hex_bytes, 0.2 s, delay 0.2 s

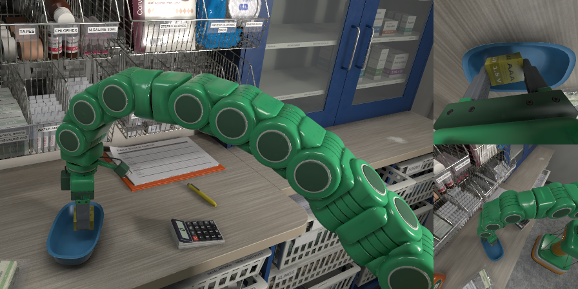R -237 652 868, 0 100 0, 25 0 -97, 60. Camera 715, 5 45 89, 99 -12 0

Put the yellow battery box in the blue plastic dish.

8017FF8768008008006AD
